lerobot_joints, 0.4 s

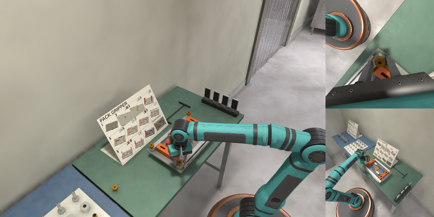R joints -25 -17 115 0 81 60, 445 177 109, 0 0 -100, 58 81 0, 38. Base. Camera -21 850 1130, 50 -59 -63, -77 -63 -2
{"j1.pos": -24.6, "j2.pos": -16.7, "j3.pos": 115.4, "j4.pos": 0.1, "j5.pos": 81.3, "j6.pos": 60.3, "grip.pos": 35, "forward.pos": 0.0, "left.pos": 0.0, "turn_left.pos": 0.0}

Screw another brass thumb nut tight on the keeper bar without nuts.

{"j1.pos": -24.8, "j2.pos": -16.6, "j3.pos": 115.4, "j4.pos": 0.0, "j5.pos": 81.3, "j6.pos": 1.0, "grip.pos": 35, "forward.pos": -0.2, "left.pos": 0.2, "turn_left.pos": 0.0}
